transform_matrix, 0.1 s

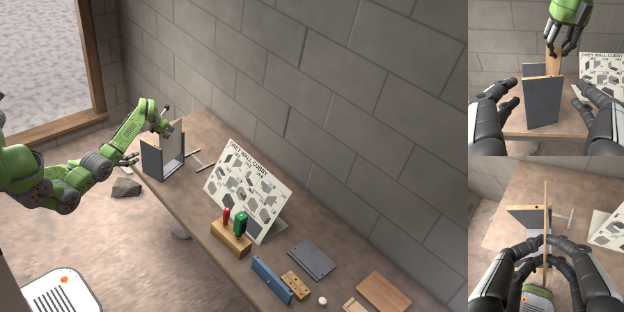R 738 -4 1091, 49 18 -85, 29 -96 -4, 0, tips 18 -6 146, 18 5 145, -18 5 145, -18 -7 145. L 564 30 1044, 100 -2 -9, -2 -100 0, 93, tips 18 55 147, 18 -54 147, -18 -53 147, -18 53 147. Base. Camera -85 -1271 2340, 53 52 -67, 75 -65 8
right matrix: 0.825 0.289 0.486 0.738 0.227 -0.957 0.182 -0.004 0.518 -0.040 -0.855 1.091; gripper: 0.000; thumb: 0.018 -0.006 0.146; index: 0.018 0.005 0.145; middle: -0.018 0.005 0.145; ring: -0.018 -0.007 0.145
left matrix: 0.089 -0.016 0.996 0.564 0.002 -1.000 -0.016 0.030 0.996 0.003 -0.089 1.044; gripper: 0.093; thumb: 0.018 0.055 0.147; index: 0.018 -0.054 0.147; middle: -0.018 -0.053 0.147; ring: -0.018 0.053 0.147
base: 0.000 0.000 0.000

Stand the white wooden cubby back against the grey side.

right matrix: 0.820 0.288 0.494 0.738 0.225 -0.957 0.184 -0.004 0.525 -0.040 -0.850 1.060; thumb: 0.019 0.028 0.121; index: 0.018 -0.039 0.105; middle: -0.018 -0.038 0.110; ring: -0.017 0.037 0.108
left matrix: 0.090 -0.016 0.996 0.563 0.002 -1.000 -0.016 0.030 0.996 0.003 -0.090 1.044; index: 0.018 -0.055 0.147; middle: -0.018 -0.054 0.147; ring: -0.018 0.054 0.147
